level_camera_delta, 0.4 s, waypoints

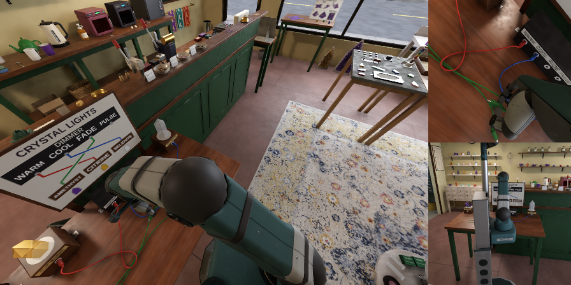R -247 673 155, 60 74 -32, -64 68 36, 2, tips 18 34 106, 19 56 108, 7 45 63. Base. Camera 1577, 0 78 62, 100 0 0

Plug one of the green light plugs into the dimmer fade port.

R487505519507557510498t501505497i501492495m500500500
